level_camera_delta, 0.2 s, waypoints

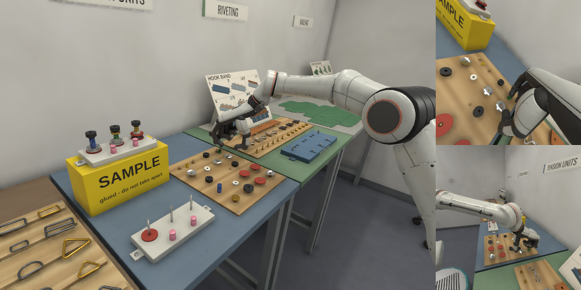R 62 405 840, 0 100 0, -92 0 38, 24, tips 24 35 155, 24 99 157, 9 62 105, -14 57 94, -30 56 85. Camera 441, 2 42 91, 100 -5 0

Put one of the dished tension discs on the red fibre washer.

R499500498500500500501t500500500i500500500m500499500r500500499l500500499
